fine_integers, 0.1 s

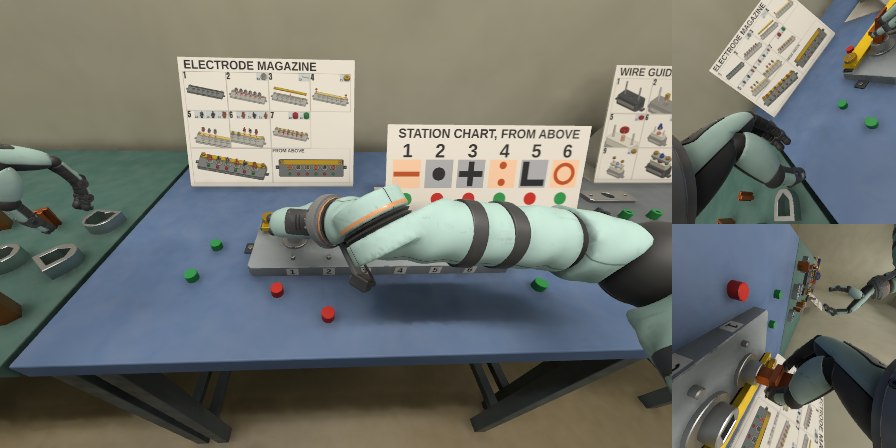R 611 48 76, 81 5 -58, -1 100 7, 13, tips 13 22 104, 12 57 105, 5 38 53. L 563 342 137, 0 0 -100, -98 21 0, 35, tips 13 -15 105, 17 -63 106, 4 -63 105. Base. Head -3 18. Camera 293 -3 342, 76 -5 -65, -5 -100 2
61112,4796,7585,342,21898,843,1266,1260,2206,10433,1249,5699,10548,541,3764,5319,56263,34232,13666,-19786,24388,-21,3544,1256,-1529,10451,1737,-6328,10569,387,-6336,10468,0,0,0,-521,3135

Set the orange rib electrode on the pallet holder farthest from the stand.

61312,4946,7369,117,22289,370,0,1391,3853,9946,1509,3994,10042,541,3767,5310,56272,34217,13667,-19778,24380,-7,3547,1247,-1456,10487,1735,-6325,10571,387,-6389,10464,2,8,-4,-521,3138
